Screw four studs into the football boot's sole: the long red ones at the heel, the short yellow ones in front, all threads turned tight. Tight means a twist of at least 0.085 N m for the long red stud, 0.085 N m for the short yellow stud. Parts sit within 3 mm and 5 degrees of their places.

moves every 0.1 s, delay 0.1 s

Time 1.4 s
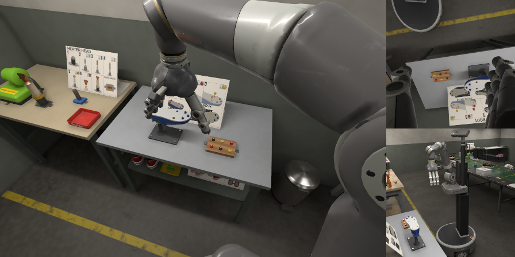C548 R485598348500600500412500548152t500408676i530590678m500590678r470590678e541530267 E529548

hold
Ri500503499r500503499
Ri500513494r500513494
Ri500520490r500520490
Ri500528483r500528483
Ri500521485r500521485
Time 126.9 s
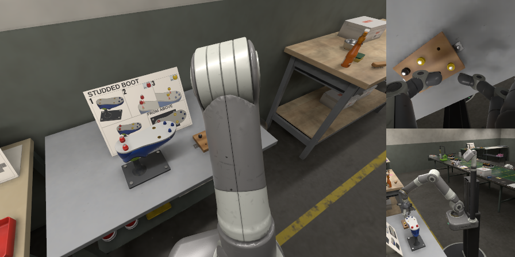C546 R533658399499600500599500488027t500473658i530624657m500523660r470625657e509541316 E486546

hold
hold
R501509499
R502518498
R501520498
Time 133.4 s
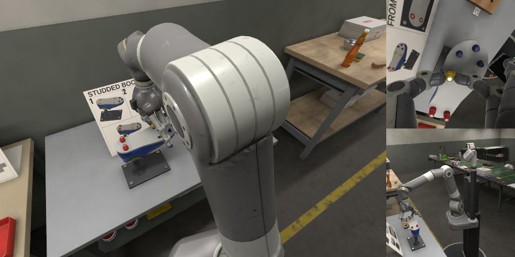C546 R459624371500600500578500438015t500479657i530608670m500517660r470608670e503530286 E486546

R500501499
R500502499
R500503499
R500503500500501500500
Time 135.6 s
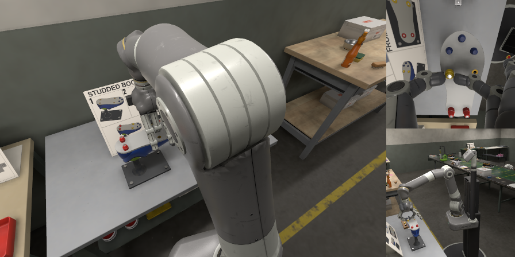C546 R459623370500600500546500411016t500477658i530608670m500517658r470608670e502530284 E486546

R500491500i500512492m500505501r500512492
R501486500i500513490m500504501r500513491
R501484501500498500500t500498500i500509493m500503501r500510493
R506490503500488500500i500504496r500505495
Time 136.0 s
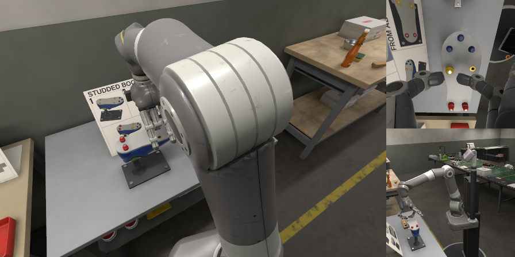C546 R459617370500600500547500412023t500475657i530619662m500522660r470622660e503530283 E486546

R512498507500477500500i500503497
R518501511500468500500i500505496m500501500r500503497
R522502513500461500500i500503497r500503497
R529503517500460500500r500503497
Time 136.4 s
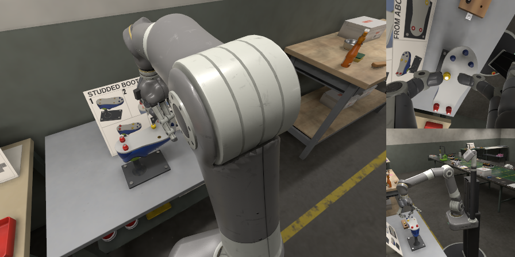C546 R466617375500600500582500443025t500474657i530620661m500523660r470620661e505530285 E486546

R534504520500462500500i500505496r500503497
R538507522500464500500i500505496r500503497
R541510524500465500500r500503497
R543512525500464500500i500504496r500503497
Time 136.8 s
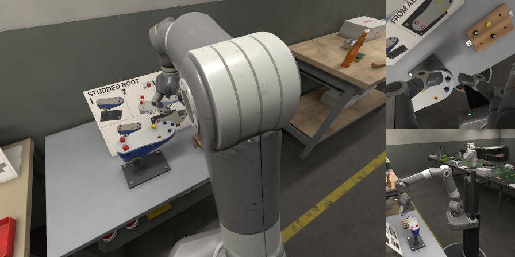C546 R483620384500600500600500497026t500474657i530622659m500523660r470617663e507530291 E486546

R543516525501464500500
R542520525501463500500
R541526524500462499500
R539531523501462499500
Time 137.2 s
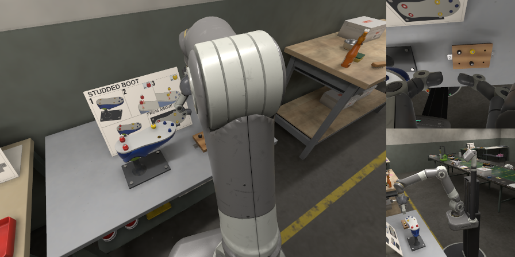C546 R502629395500600499585500553026t500474657i530624657m500523660r470616665e508534301 E486546

R535539520501464500500
R530546516501468500500
R520545512501478500500
R510538506501489500500
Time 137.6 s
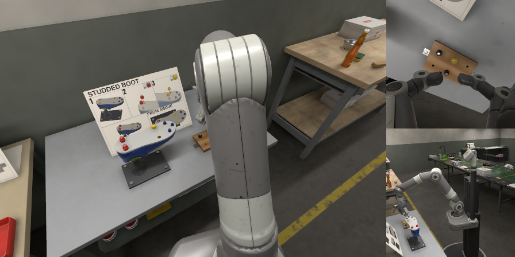C546 R515648403500600499552501586026t500474657i530625657m500523660r470616665e510539313 E486546

R504528502501495500500
R501520500
R500511500
R499504500
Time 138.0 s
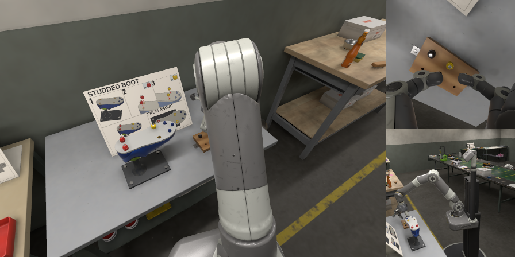C546 R516658404500600500548500588026t500474657i530625657m500523660r470616665e510541317 E486546

hold
hold
R500509499
R500519499
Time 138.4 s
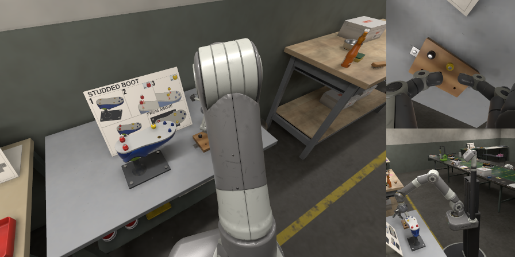C546 R516659404500600500548500588026t500474657i530625657m500523660r470616665e509542318 E486546

R500521500
R500518500
R500513499
R500508500
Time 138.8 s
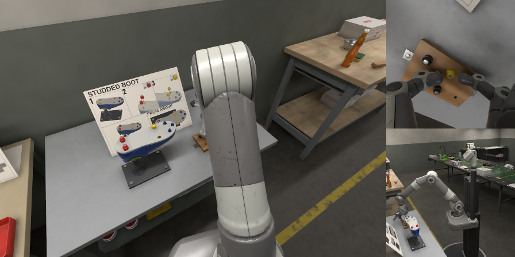C546 R516667403500600500548500588026t500474657i530625657m500523660r470616665e509544321 E486546

R500505500
R500503500
hold
hold
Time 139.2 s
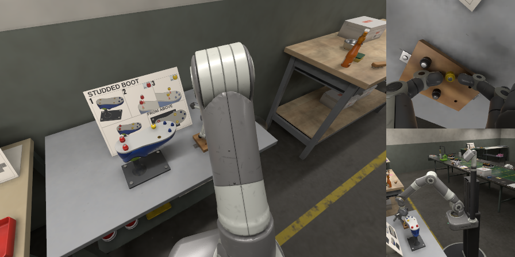C546 R516669403500600500548500588026t500474657i530625657m500523660r470616665e508545322 E486546

R501501500
R501502500t500504500m500496500r500509492
Rt500505501
R500502499m500496501
Rt500503501m500496501
Rt500503500m500496500
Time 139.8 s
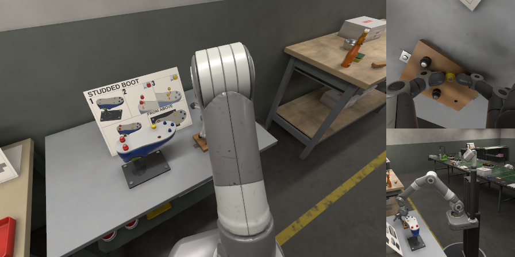C546 R516669403500600500548500588017t500478658i530625657m500519660r470620661e509545322 E486546

Rt500503500m500495500
Rt500499499i500499501m500499499r500504496
Rt500501499i500494505m500496498r500501499
Ri500493506r500497502
Rt500502500i500492506m500496499r500495504
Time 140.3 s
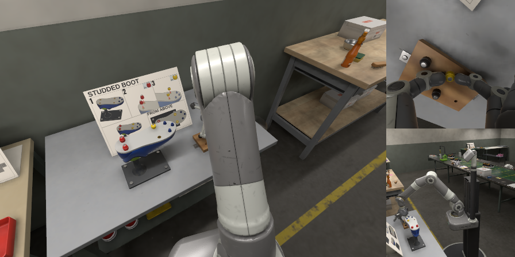C546 R516669403500600500548500588015t500479657i530620660m500517659r470617663e508545322 E486546

Ri500492506r500496503
Ri500492506r500498501
Ri500492505m500496499
R500501500i500492505r500501499
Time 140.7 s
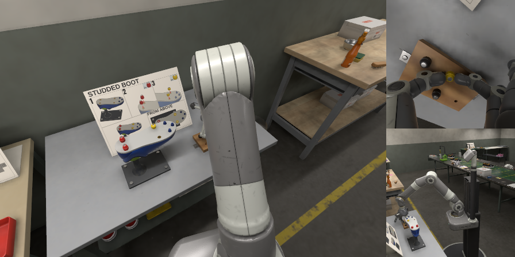C546 R516669403500600500548500588014t500479657i530611667m500517659r470608670e509545322 E486546

R500498500i500492505r500504497
R500495500m500497499r500506496
R500491500i500498502
R500488500i500501500r500506496
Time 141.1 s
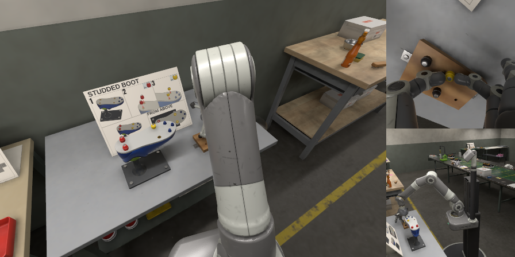C546 R516667403500600500548500588014t500478658i530604672m500516660r470610669e509544321 E486546

R500482499i500501499r500504497
R499474498i500501499
R497465495i500502499r500502498
R494458491500501500500
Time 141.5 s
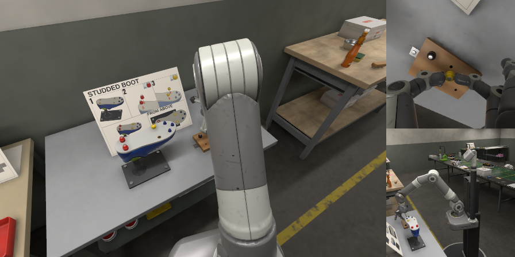C546 R515656402500600500548500588014t500479658i530606671m500516660r470611668e510540315 E486546

R490452483499502500500
R486450476499505500500
R479454470499511500500i500501499m500498499r500506496
R473459465499517500500
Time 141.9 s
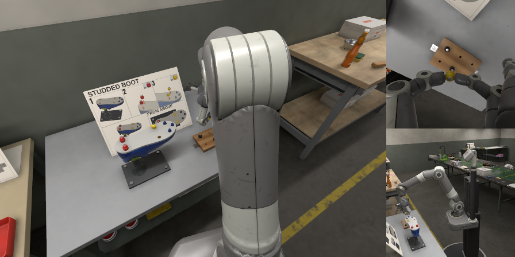C546 R509634392499600501556500583014t500479658i530607671m500516660r470609669e513532299 E486546

R468466462499521499500
R465471461499524500500
R460477462499525500500t500503499m500497499
R457481463498524500500
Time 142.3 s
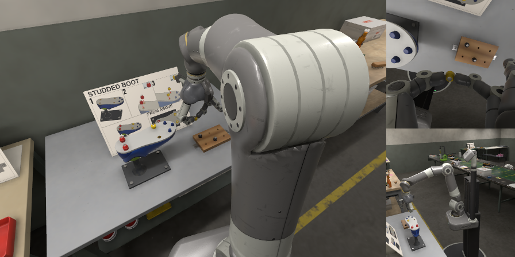C546 R494621376500600502581499558014t500479658i530608670m500517660r470614666e518527282 E486546

R452486465498524500500
R451490469499524500500
R457494476499524500500
R466496483499523500500
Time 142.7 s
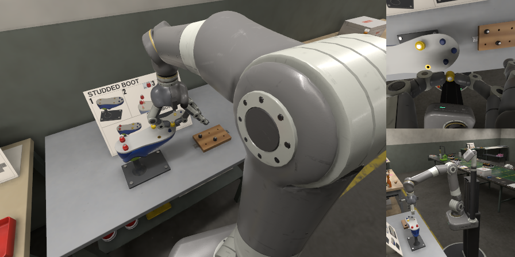C546 R474616362501600501597499524014t500479658i530608670m500517660r470614666e520526277 E486546

R475498490499520501500
R482499494500515501500
R490500497500508501500
hold
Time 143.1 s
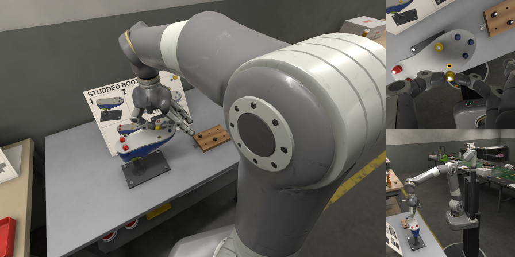C546 R465615359500600500600500501014t500479658i530608670m500517660r470614666e518526277 E486546

hold
hold
R501509500
R502517500
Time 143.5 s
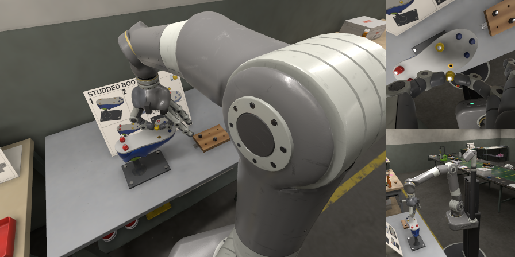C546 R465617359500600500600500501014t500479658i530608670m500517660r470614666e517526278 E486546

R501518500
R500514500
R500509500
R500506500
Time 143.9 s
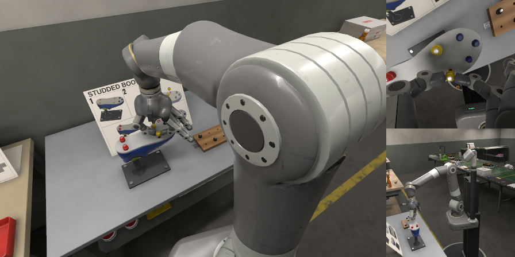C546 R465623359500600500600500501014t500479658i530608670m500517660r470614666e516527279 E486546

hold
hold
hold
R500500500
R500501500
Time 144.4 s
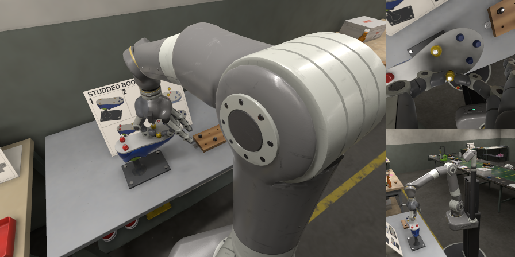C546 R465624359500600500600500501014t500479658i530608670m500517660r470614666e516527279 E486546

R500503500
R500504500500502500500
R500503500500508500500
R500501500500515499500
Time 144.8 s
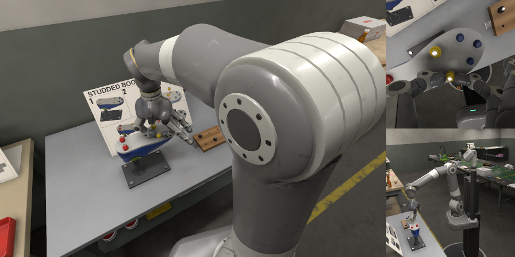C546 R465625359500600500600501496014t500480657i530608670m500517660r470614666e516527279 E486546

R500501500500518499500
R500501500500518500500
R500500500500517500500
R500500500500516500500
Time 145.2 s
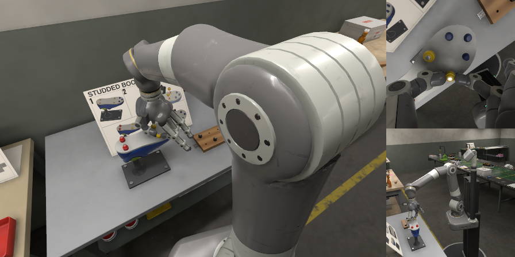C546 R465625359500600500595500468014t500480657i530608670m500517660r470614666e516527279 E486546

R500498500500510500500
R500496500
R500497500
Rm500496499
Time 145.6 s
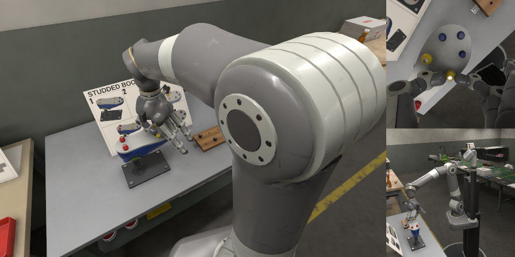C546 R465624359500600500592500460012t500480657i530608670m500516660r470614666e516527279 E486546

R500500500
hold
Rm500498499
R500499500t500501500m500499500
R500498500t500499500m500501500r500501500
R500498500t500497500m500503500
R500497500t500496500m500504500
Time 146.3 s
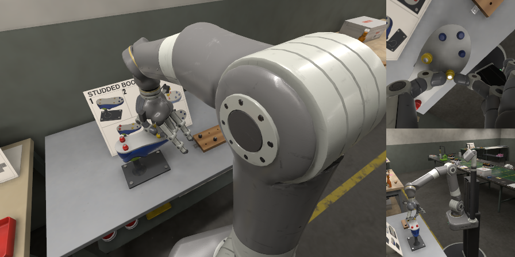C546 R465623359500600500592500460012t500480658i530608670m500516660r470614666e516527278 E486546

R500493500t500496500i500508494m500506500r500506496
R500490500i500512491r500508494
R500487500t500498500i500513490r500508493
R500483500i500509493r500505495
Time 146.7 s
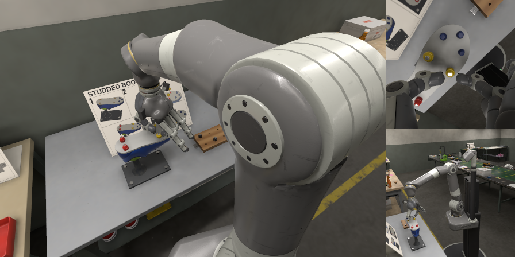C546 R465620359500600500592500460022t500476658i530616664m500522660r470620661e517526278 E486546

R500481500i500506496r500503497
R500482500
R500489500i500502499r500505496
Rr500505496
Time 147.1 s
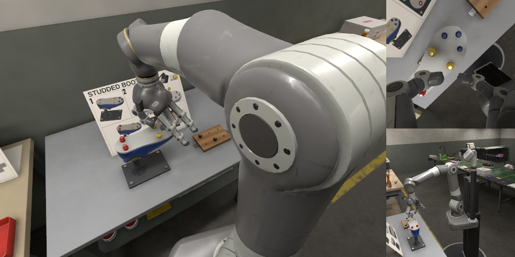C546 R465612359500600501592500460023t500475658i530624657m500522660r470620661e518526277 E486546

Rr500504496
Ri500501499r500502498
Rt500500501r500502498
Rt500492508m500508507r500504496
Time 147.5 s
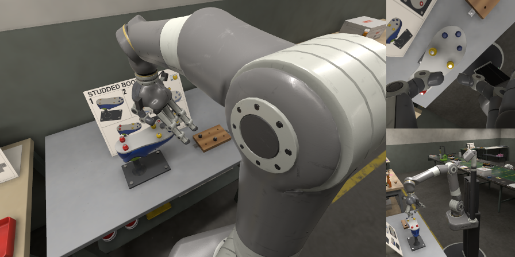C546 R465612359500600500592500460023t500475658i530623658m500522660r470622659e518526277 E486546

Rt500474518m500529518
Rt500449520m500546519
Rt500446512m500552511
Rt500456501m500536502
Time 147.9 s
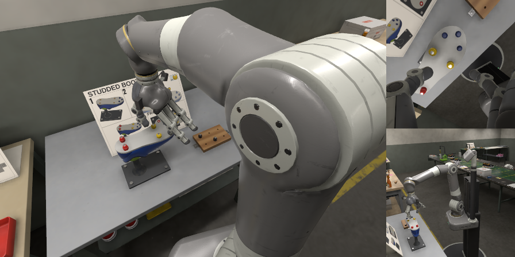C546 R465612359500600500592500460112t500432680i530623658m500567681r470622659e518526277 E486546

Rm500523497
hold
Rt500496498
R500499500500498500500t500503499m500497499r500502498
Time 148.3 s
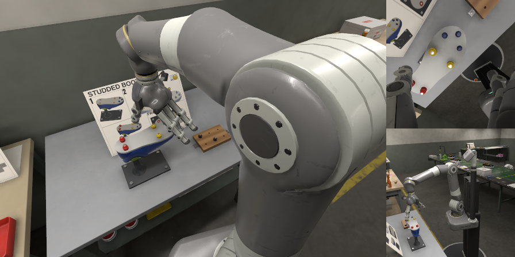C546 R465612359500600500592500460152t500409677i530623658m500590678r470622659e518526277 E486546

R500497500500489500500t500511499m500489500
R501496500500477500500m500489500
R501495500500467500500t500510499m500489499r500503497
R500494500499460500500t500508500m500489500
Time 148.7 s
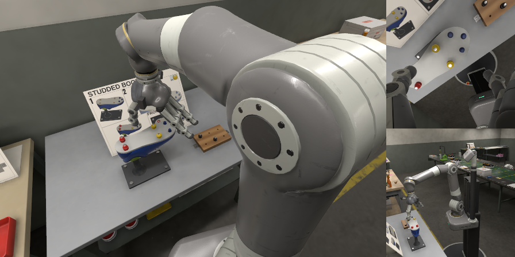C546 R465610359500600500600500492133t500420676i530623658m500577678r470621660e519526276 E486546

R500494500499458500500t500507500m500489500
R500495501500458500500t500507500m500488500
R500494500500458500500t500507500m500489500
R500494500500457500500t500507500m500489500
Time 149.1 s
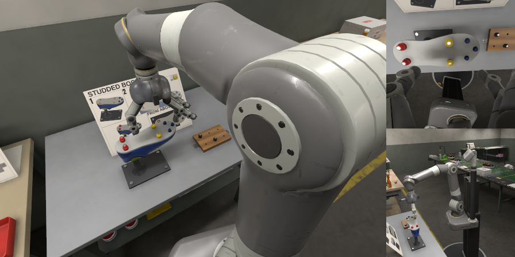C546 R465608359500600500583500555111t500428676i530623658m500562678r470620661e519526277 E486546

R500497500500457500500t500508500m500488500
R500501500500458500500t500508500m500488500
R500503500500458500500t500509500m500488500
R500505500500457500500t500509500m500488500
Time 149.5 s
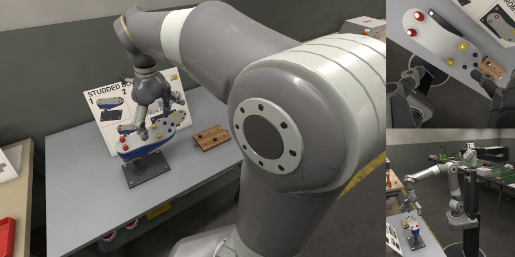C546 R465608359500600500531500595088t500437676i530623658m500548678r470620661e519526277 E486546

R500506500500457500500t500510500m500488500
R500506500500458500500t500510500m500488500
R500505501500458500500t500509500m500488500
R500505501500457500500t500510500m500488500
